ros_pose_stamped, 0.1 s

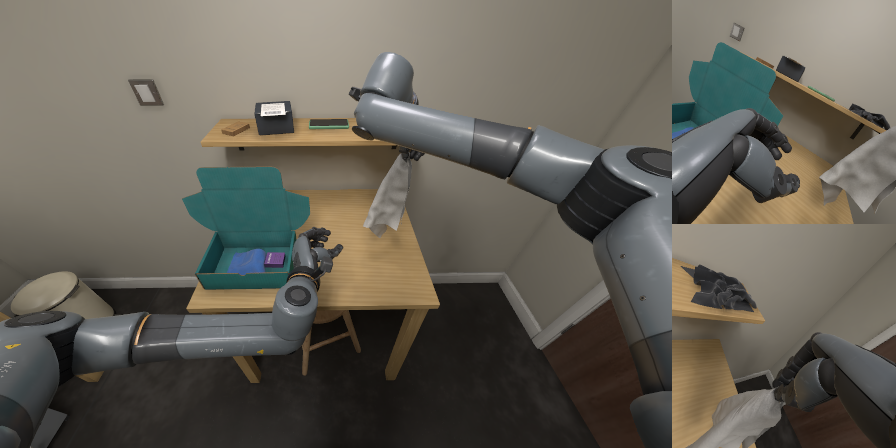R 720 -176 1164, 11 -9 -99, 62 -77 14, 0, tips 15 40 124, 24 51 125, 6 52 125, -13 48 121. L 565 13 1002, 66 -64 -39, -72 -68 -12, 31, tips 17 -23 124, 26 -70 125, 6 -71 125, -15 -71 121. Base. Head 0 42. Camera 134 0 1451, 74 0 -67, 0 -100 0
right_pose: {position: {x: 0.7200, y: -0.1764, z: 1.1638}, orientation: {x: 0.940, y: 0.332, z: 0.036, w: 0.062}}
right_gripper: {position: 0.0000}
right_thumb: {thumb_x: 0.0146, thumb_y: 0.0400, thumb_z: 0.1237}
right_index: {index_x: 0.0238, index_y: 0.0506, index_z: 0.1250}
right_middle: {middle_x: 0.0056, middle_y: 0.0518, middle_z: 0.1250}
right_ring: {ring_x: -0.0126, ring_y: 0.0480, ring_z: 0.1210}
left_pose: {position: {x: 0.5650, y: 0.0130, z: 1.0024}, orientation: {x: 0.752, y: -0.360, z: 0.525, w: 0.173}}
left_gripper: {position: 0.0310}
left_thumb: {thumb_x: 0.0168, thumb_y: -0.0230, thumb_z: 0.1236}
left_index: {index_x: 0.0256, index_y: -0.0704, index_z: 0.1252}
left_middle: {middle_x: 0.0056, middle_y: -0.0706, middle_z: 0.1248}
left_ring: {ring_x: -0.0147, ring_y: -0.0708, ring_z: 0.1211}
base: {forward: 0.0000, left: 0.0000, turn_left: 0.000}
head: {pan: 0.000, tilt: 0.734}

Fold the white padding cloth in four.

right_pose: {position: {x: 0.7158, y: -0.1759, z: 1.1645}, orientation: {x: 0.965, y: 0.257, z: 0.031, w: 0.037}}
right_thumb: {thumb_x: 0.0212, thumb_y: 0.0699, thumb_z: 0.1095}
right_index: {index_x: 0.0218, index_y: 0.0314, index_z: 0.1159}
right_middle: {middle_x: 0.0056, middle_y: 0.0419, middle_z: 0.1199}
right_ring: {ring_x: -0.0132, ring_y: 0.0486, ring_z: 0.1210}
left_pose: {position: {x: 0.5668, y: -0.0028, z: 0.9921}, orientation: {x: 0.749, y: -0.326, z: 0.550, w: 0.177}}
left_gripper: {position: 0.0313}
left_thumb: {thumb_x: 0.0168, thumb_y: -0.0228, thumb_z: 0.1236}
left_index: {index_x: 0.0255, index_y: -0.0704, index_z: 0.1251}
left_middle: {middle_x: 0.0056, middle_y: -0.0710, middle_z: 0.1247}
left_ring: {ring_x: -0.0145, ring_y: -0.0705, ring_z: 0.1211}
base: {forward: -0.0001, left: 0.0000, turn_left: 0.000}
head: {pan: -0.002, tilt: 0.733}
